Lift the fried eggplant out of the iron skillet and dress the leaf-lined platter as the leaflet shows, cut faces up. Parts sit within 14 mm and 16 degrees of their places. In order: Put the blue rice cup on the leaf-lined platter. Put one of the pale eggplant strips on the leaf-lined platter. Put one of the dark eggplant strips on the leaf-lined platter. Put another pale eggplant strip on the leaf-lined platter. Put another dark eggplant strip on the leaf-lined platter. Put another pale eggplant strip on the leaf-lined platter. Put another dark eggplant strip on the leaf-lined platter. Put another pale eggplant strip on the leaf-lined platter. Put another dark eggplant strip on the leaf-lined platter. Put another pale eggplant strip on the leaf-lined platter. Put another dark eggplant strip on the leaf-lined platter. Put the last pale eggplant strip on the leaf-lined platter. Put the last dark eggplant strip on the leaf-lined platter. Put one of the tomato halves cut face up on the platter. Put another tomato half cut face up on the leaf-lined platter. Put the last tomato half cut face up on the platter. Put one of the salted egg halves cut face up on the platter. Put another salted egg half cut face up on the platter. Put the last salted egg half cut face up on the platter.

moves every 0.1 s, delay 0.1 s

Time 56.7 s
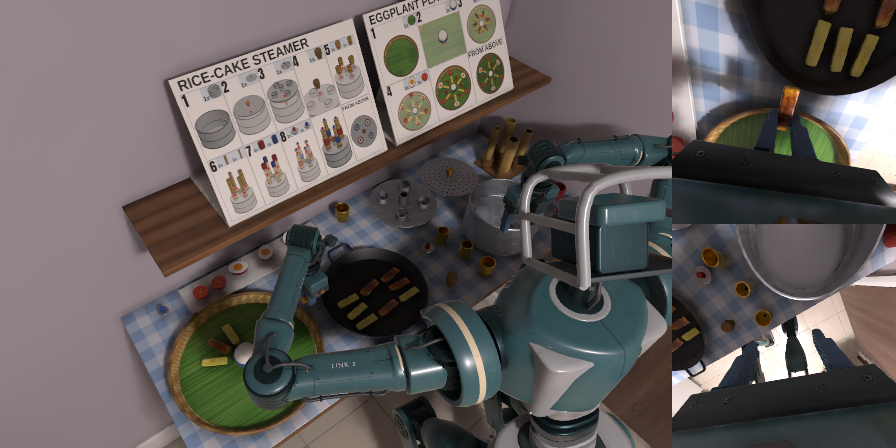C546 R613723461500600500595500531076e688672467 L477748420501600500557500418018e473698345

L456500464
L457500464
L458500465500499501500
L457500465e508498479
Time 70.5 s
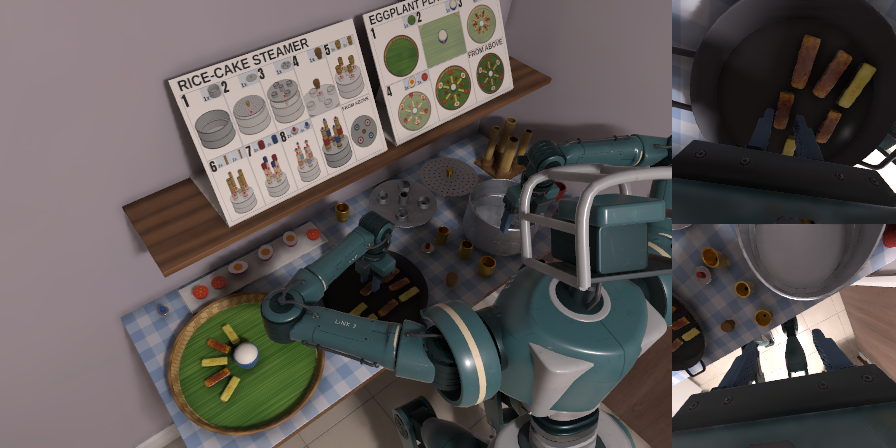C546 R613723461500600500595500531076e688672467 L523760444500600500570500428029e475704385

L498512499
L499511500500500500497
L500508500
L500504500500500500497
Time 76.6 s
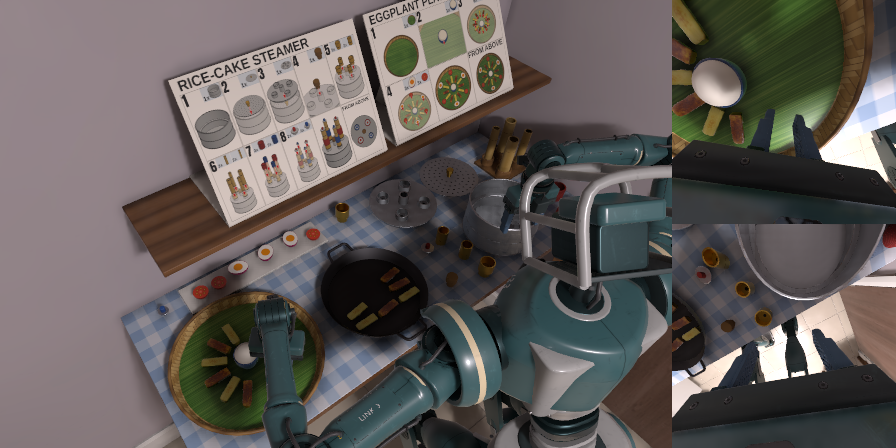C546 R613723461500600500595500531076e688672467 L475757389499600500599501485026e486695315

L545500531500515499500
L545500531500515499500
L545500531500515500500
L545500531500514500500
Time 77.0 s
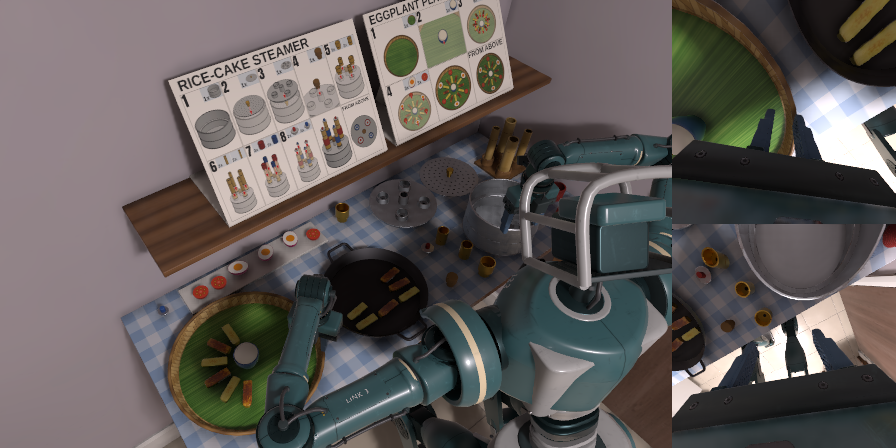C546 R613723461500600500595500531076e688672467 L494757402500600500593500463026e478696329

L545500531500514499500
L545500530500515499500
L545500530500515499500
L546500531500515500500e494507565
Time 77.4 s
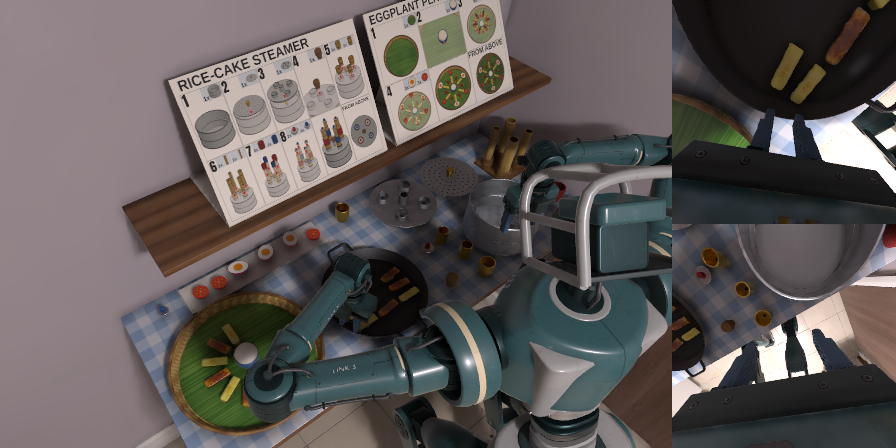C546 R613723461500600500595500531076e688672467 L516757417500600499581500441026e471701353

L545500531500514500500e500506566
L544500531501514500500e507505565
L544500530501515499500e513506562
L544501530500515499500e518505560
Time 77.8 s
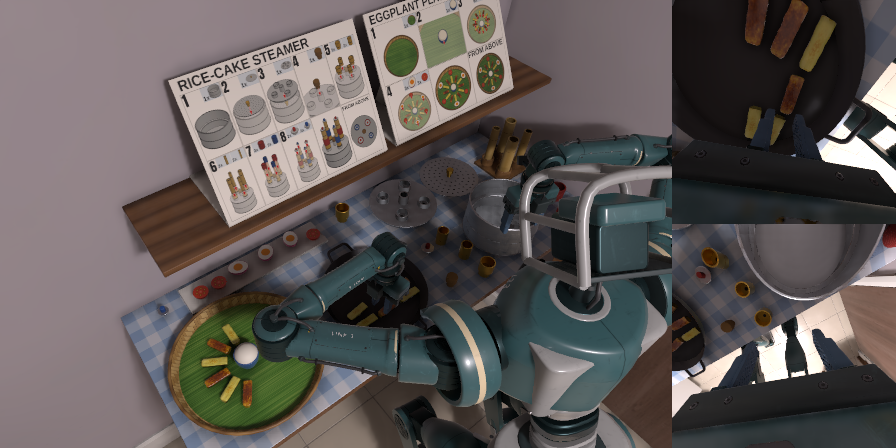C546 R613723461500600500595500531076e688672467 L533757428500600500568500427026e474703382

L541503527500513500500e521504554
L531506521501509500500
L520508514501505500500
L509506506500503499500
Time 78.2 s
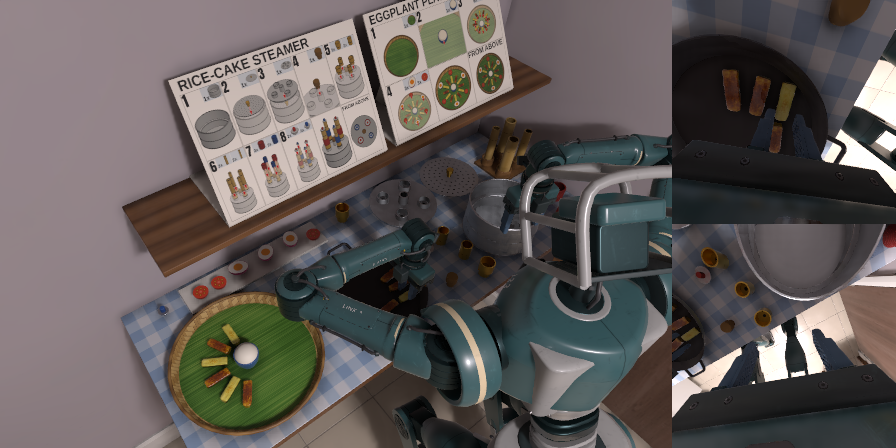C546 R613723461500600500595500531076e688672467 L548760438500600500556500417026e482705400

L503502502
hold
hold
L497504499500499500500
L494509498
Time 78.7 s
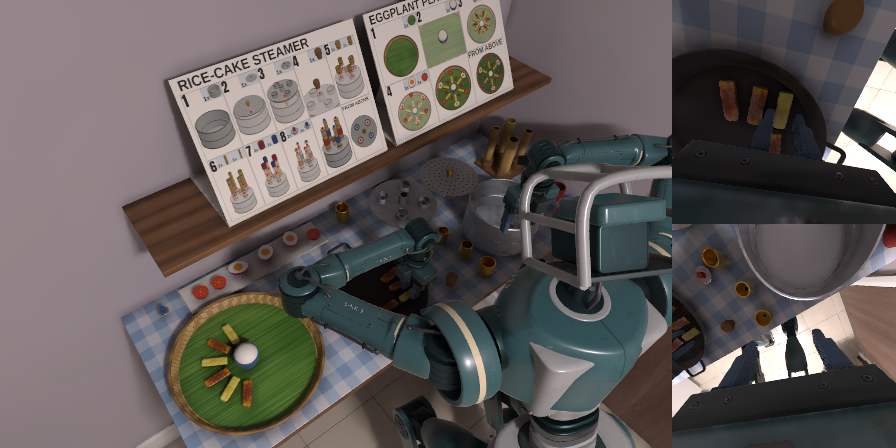C546 R613723461500600500595500531076e688672467 L548760438500600500556500417026e482706400

L495512499
L498511499
L500507500
L500503500
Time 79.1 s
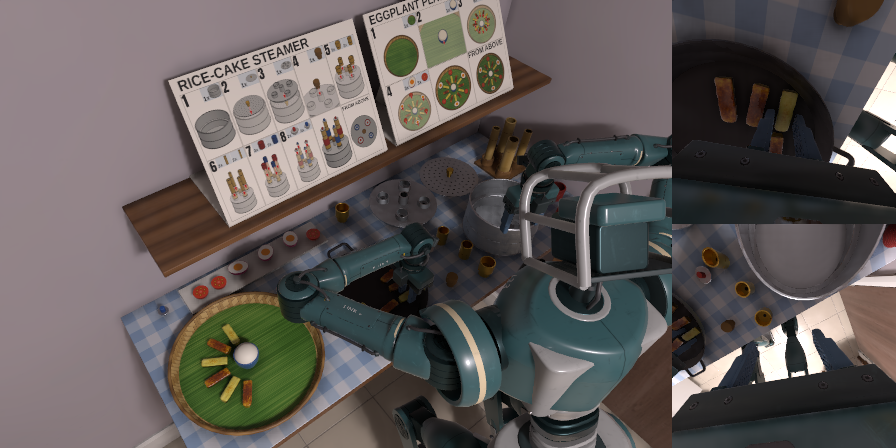C546 R613723461500600500595500531076e688672467 L546764438500600499557499418026e482708399

hold
hold
L500500500500500500497
hold
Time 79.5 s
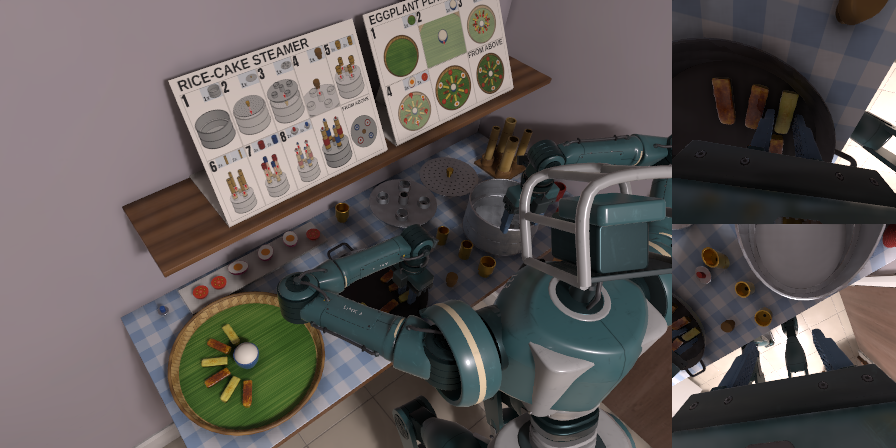C546 R613723461500600500595500531076e688672467 L546765438500600500557499418023e482708399

L500500500500500500497
hold
L500500500500500500497
hold
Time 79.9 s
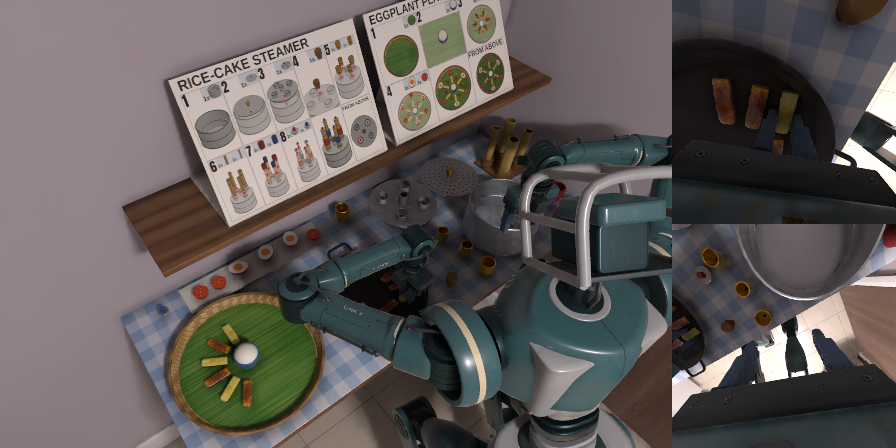C546 R613723461500600500595500531076e688672467 L546765438500600500557499418018e482708399

L500500500500500500497
hold
L500500500500500500497
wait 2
L500491500
L498483499500499500500
L491480494500496500500
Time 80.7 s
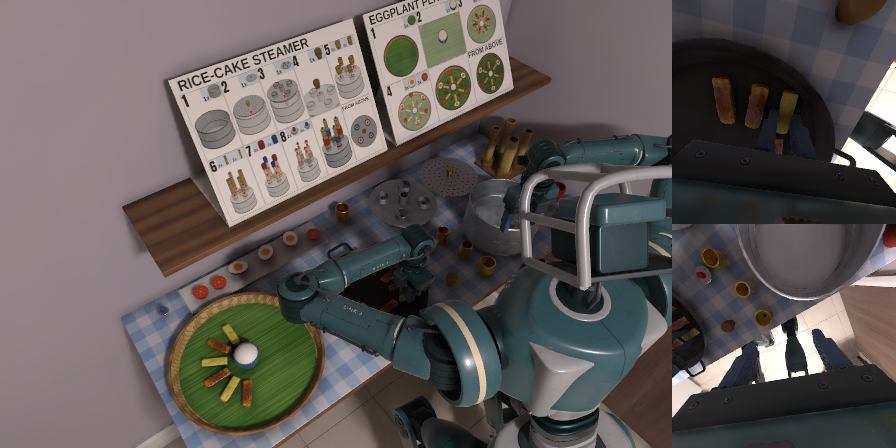C546 R613723461500600500595500531076e688672467 L546762438500600500557499418018e481706399

L483483487500493500500
L475488482500488500500
L470494478500484500500
L468498476500482500500
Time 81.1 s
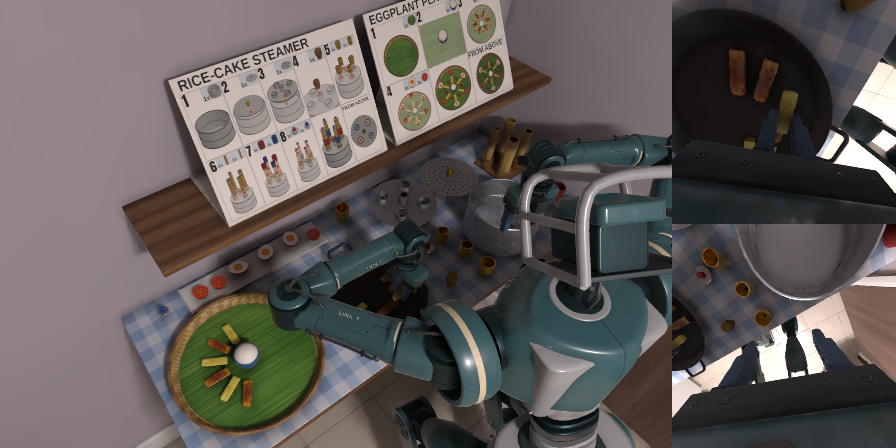C546 R613723461500600500595500531076e688672467 L538756432500600500568500426018e475703385

L468500476500482500500
L468500477499482500500
L468500477499482500500
L468500476500482500500
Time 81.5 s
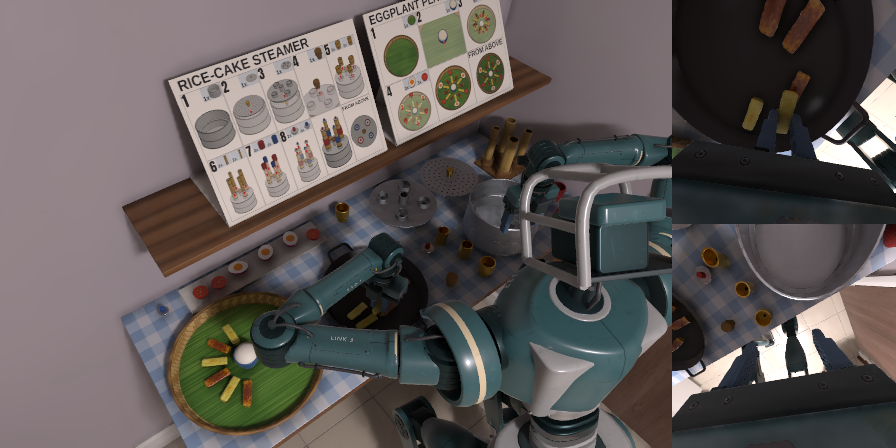C546 R613723461500600500595500531076e688672467 L524756422501600500585499447018e471702365

L467500476500482501500
L467500476500482501500
L468500477500482500500
L468500477499482500500
